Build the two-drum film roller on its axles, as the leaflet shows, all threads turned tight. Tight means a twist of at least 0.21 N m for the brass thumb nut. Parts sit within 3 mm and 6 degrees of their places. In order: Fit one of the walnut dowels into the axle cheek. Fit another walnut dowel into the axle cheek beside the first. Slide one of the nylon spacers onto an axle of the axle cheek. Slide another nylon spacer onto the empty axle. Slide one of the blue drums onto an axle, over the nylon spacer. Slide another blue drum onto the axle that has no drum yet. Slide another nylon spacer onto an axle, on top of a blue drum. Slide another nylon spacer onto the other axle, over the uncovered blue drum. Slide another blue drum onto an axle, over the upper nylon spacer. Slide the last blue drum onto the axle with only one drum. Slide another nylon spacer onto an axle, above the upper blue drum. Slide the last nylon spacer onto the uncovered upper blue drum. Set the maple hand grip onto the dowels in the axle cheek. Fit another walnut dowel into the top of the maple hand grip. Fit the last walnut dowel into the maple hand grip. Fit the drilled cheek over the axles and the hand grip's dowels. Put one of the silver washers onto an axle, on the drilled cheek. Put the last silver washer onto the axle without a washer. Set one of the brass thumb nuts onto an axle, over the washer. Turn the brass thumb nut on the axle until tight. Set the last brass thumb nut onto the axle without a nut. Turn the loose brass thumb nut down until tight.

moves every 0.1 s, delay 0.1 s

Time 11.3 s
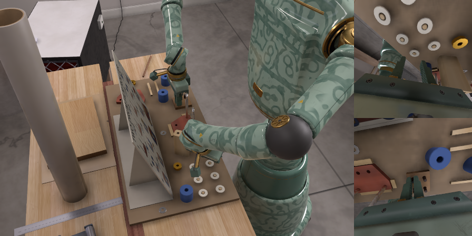C544 R496728511500600500468500595006e498640575 L523723439524589539415500552039e555634378

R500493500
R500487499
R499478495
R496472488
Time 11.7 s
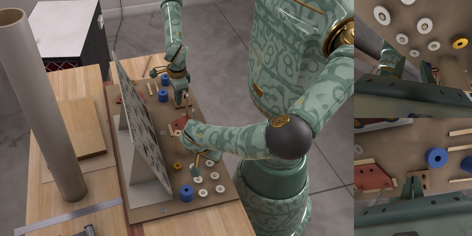C544 R496723510500600500467500595006e497638576 L523723439524589539415500552039e555634378

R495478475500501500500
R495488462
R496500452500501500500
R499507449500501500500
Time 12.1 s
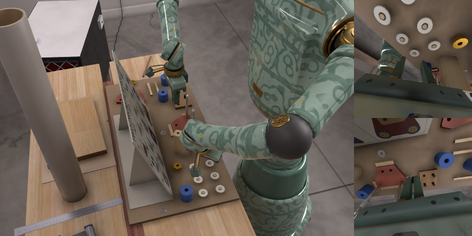C544 R494717496500600500469500595006e493636563 L523723439524589538415500552039e555634378

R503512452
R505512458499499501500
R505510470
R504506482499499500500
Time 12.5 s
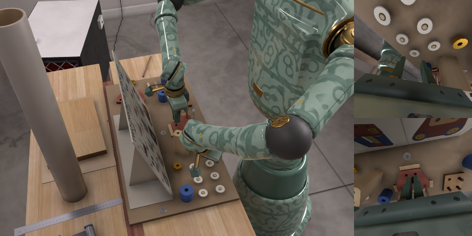C544 R495722479500600501468500595006e493640548 L523723439524589539415500552039e555634378

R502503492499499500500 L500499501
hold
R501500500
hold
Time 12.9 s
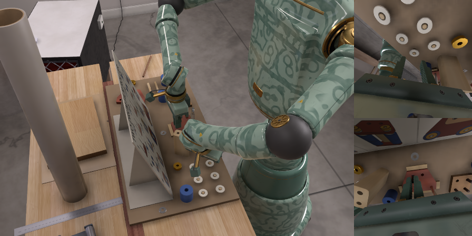C544 R495723476500600500468500595006e493642544 L523723440524589539415500552039e555634378

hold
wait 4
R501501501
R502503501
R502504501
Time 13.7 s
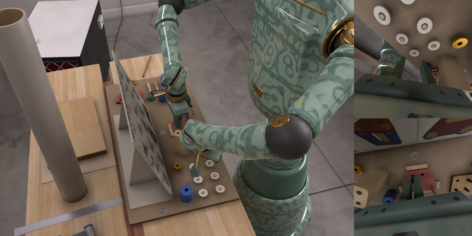C544 R496724476500600500468500595006e494642544 L523723439524589539415500552039e555634378

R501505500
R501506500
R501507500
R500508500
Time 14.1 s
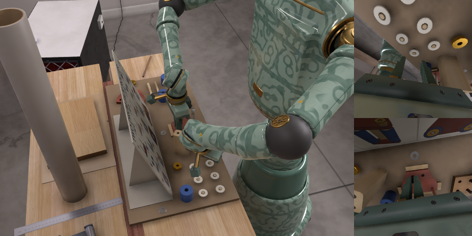C544 R496726476500600500468500595006e494644543 L523723439524589539415500552039e555634378

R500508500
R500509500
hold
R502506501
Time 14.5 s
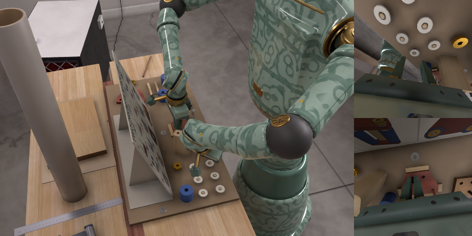C544 R495727476500600500468500595007e494644543 L523723440524589539415500552039e555634378

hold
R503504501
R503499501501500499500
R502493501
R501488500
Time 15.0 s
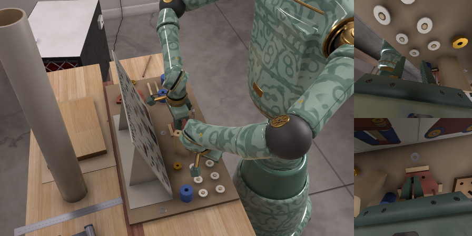C544 R496727476500600500468500595007e494644543 L523723440524589539415500552039e555634378

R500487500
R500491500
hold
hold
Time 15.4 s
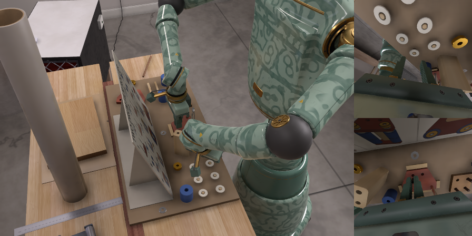C544 R496723476500600500468500595007e493641543 L523723440524589539415500552039e555634378

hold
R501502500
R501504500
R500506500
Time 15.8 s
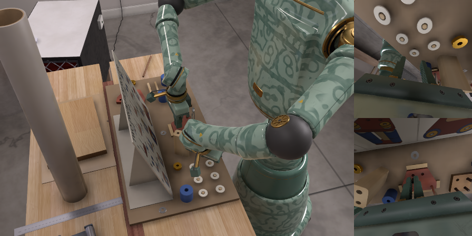C544 R496723476500600500468500595007e493641543 L523723439524589539415500552039e555634378

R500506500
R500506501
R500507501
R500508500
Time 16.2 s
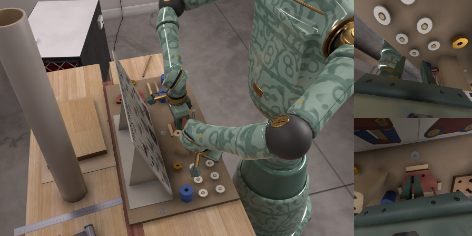C544 R496726476500600500468500595007e494643543 L523723439524589539415500552039e555634378

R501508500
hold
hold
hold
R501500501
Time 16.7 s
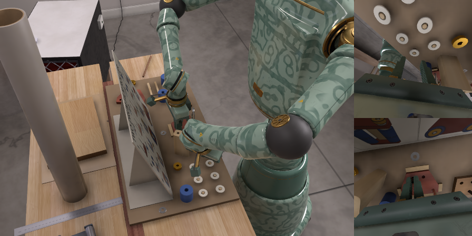C544 R496727476500600500468500595007e494644542 L523723440524589539415500552039e555634378

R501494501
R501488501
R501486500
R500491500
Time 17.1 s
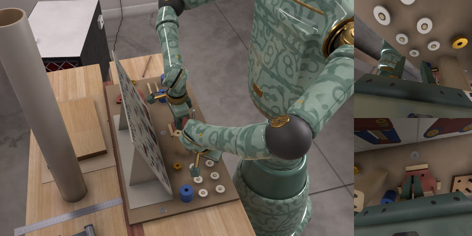C544 R496724476500600500468500595007e494642543 L523723439524589539415500552039e555634378

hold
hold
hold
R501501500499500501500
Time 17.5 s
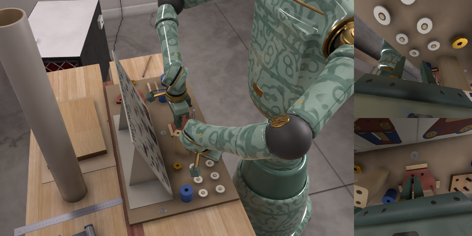C544 R496723476500600500468500595007e493641543 L523723439524589539415500552039e555634378

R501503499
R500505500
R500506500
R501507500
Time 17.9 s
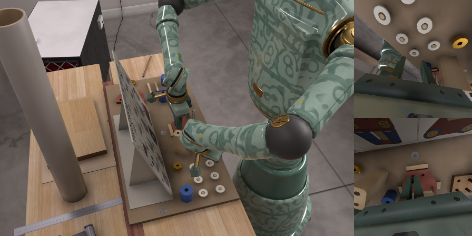C544 R496724476500600500468500595007e494642543 L523723439524589539415500552039e555634378

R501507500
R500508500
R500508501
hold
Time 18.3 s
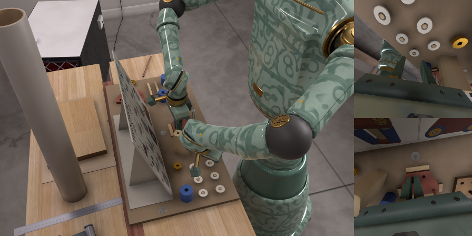C544 R496727476500600500468500595007e494644543 L523723440524589539415500552039e555634378

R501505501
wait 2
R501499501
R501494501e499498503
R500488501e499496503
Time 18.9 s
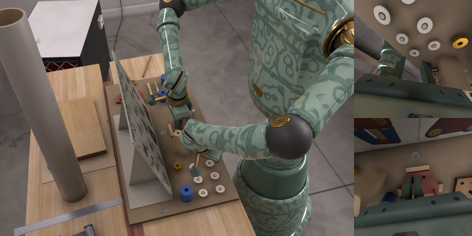C544 R496727476499600500468500595007e494643543 L523723439524589539415500552039e555634378

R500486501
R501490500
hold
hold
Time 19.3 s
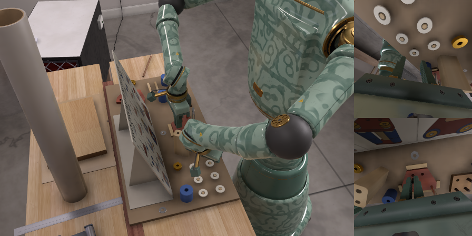C544 R496723476499600499468500595007e493642544 L523723440524589539415500552039e555634378

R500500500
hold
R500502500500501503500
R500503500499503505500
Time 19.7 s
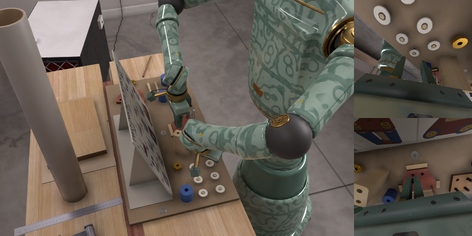C544 R496723476498600500468500595007e494642544 L523723440524589539415500552039e555634378

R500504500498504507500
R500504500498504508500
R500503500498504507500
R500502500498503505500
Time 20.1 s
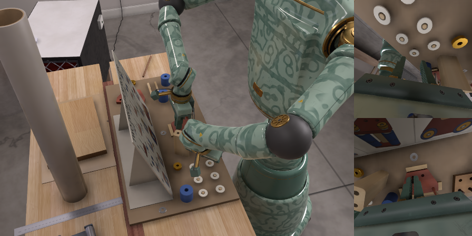C544 R496725476488599497474499597007e494643544 L523723440524589539415500552039e555634378

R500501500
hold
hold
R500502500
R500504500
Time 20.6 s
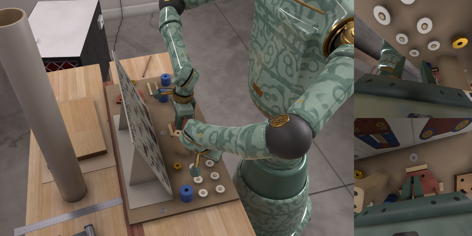C544 R496725476486599497475500597007e494643544 L523723439524589539415500552039e555634378

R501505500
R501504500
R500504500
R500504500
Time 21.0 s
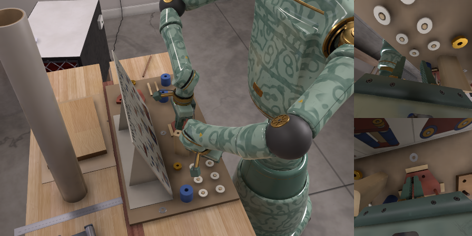C544 R496727476486599497475500597007e494644544 L523723439524589539415500552039e555634378

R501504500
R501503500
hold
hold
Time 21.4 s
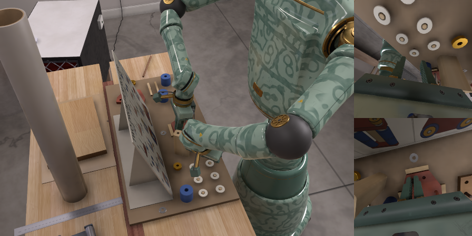C544 R495729476486599497475500597007e495645543 L523723440524589539415500552039e555634378

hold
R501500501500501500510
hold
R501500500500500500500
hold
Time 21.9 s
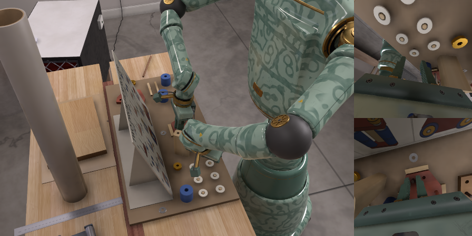C544 R496729476486599497476500597017e495645544 L523723439524589539415500552039e555634378

R500497500
R500492500
R498486502500500499500
R495482504500500498500
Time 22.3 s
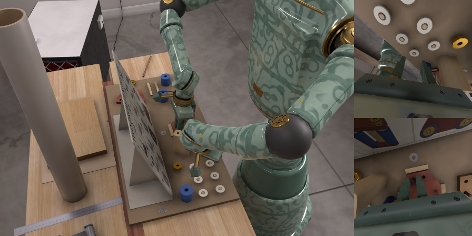C544 R496727476486599497475500597017e494643544 L523723439524589539415500552039e555634378

R493482513501501497503
R494484525502501495500
R497487537502501494500
R501488545501501495500
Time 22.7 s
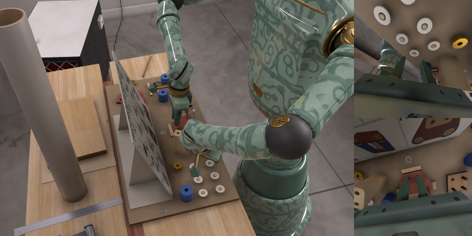C544 R493720482490599498476500597020e493639550 L523723439524589539415500552039e555634378

R507491549501501495500
R514493549501500495500
R519499544502500496500e510499541
R522507535502499498500
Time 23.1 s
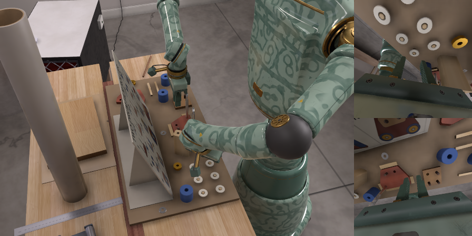C544 R496716501497600499477501597020e495634569 L523723440524589539415500552039e555634378

R521511524501499499500
R515509514500499499500
R509506507
R504503503
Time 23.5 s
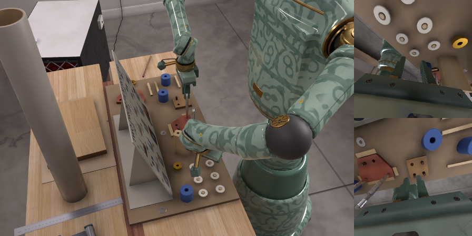C544 R504720512499600500476500597020e498636579 L523723440524589539415500552039e555634378

hold
hold
R500504500
R499508500
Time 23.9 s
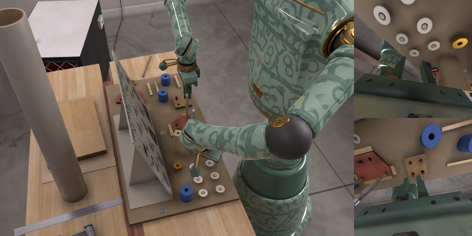C544 R505721513500600500475500597020e499637579 L523723439524589539415500552039e555634378

R499513500
R499515500
R500514500
R500509500
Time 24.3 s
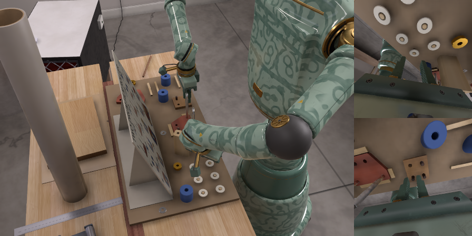C544 R504726513500600500476500597020e499640578 L523723440524589539415500552039e555634378

R501505501
hold
hold
R500499500500500500480
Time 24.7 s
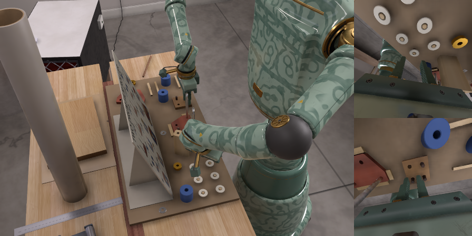C544 R504728513500600500476500597020e499641578 L523723440524589539415500552039e555634378

hold
hold
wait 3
R501499500
R501494500
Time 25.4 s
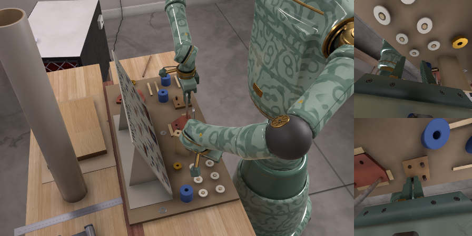C544 R504728513500600500476500597006e499641578 L523723440524589539415500552039e555634378

R500488499
R496480497
R492475494
R485477481500501500500
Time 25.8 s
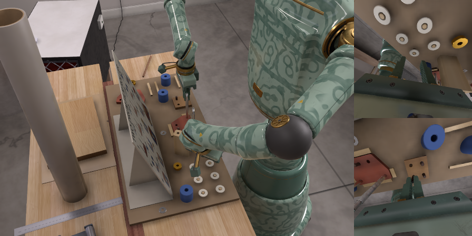C544 R503722512500600500476500597006e498638578 L523723440524589539415500552039e555634378

R481484468
R481495458
R484504453
R491511456500500500500
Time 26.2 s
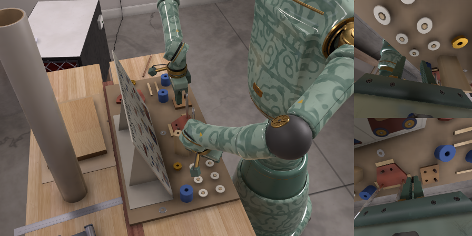C544 R495718496500600501476500597006e493636563 L523723439524589539415500552039e555634378

R496514462
R499513474499499501500
R501509484
R501504493
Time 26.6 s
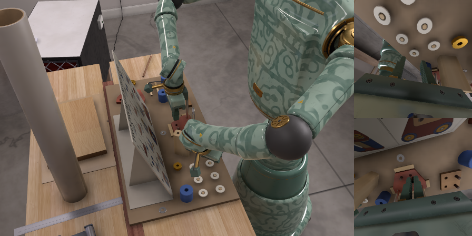C544 R494722484500600500476500597006e493640552 L523723439524589539415500552039e555634378

hold
hold
hold
R501501500500500501500
R502503500500500502500
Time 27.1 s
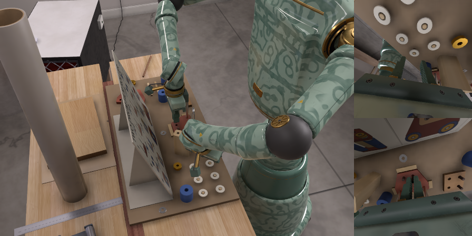C544 R494723483499600500476500597006e493641550 L523723439524589539415500552039e555634378

R502505500
R501506501
R500507501
R500507500
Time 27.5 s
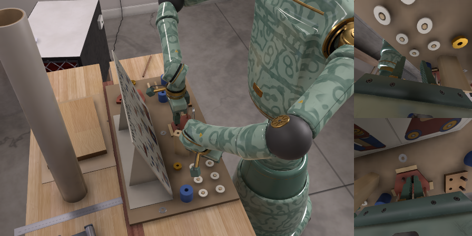C544 R494725483498600500476500597006e493642550 L523723439524589539415500552039e555634378

R500507500
R501507500
R501505500
hold
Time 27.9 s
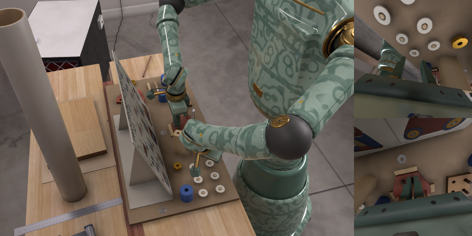C544 R494728483498600500476499597006e494644549 L523723439524589539415500552039e555634378

hold
hold
R500499500499500500510
hold
hold
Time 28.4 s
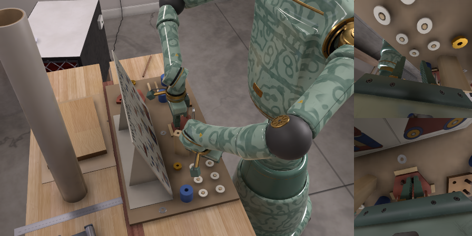C544 R494728483498600499476500597006e494644549 L523723439524589539415500552039e555634378

hold
hold
hold
R500497501 L501502501
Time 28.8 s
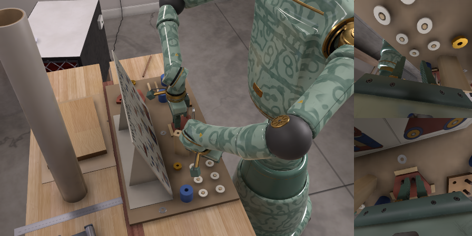C544 R494728483498600499476500597016e494644549 L523723439524589539415500552039e555634378

R501491501 L501505502
R500485503 L502510502e497504504
R498483509 L502515502
R496483521501501500536 L501515501
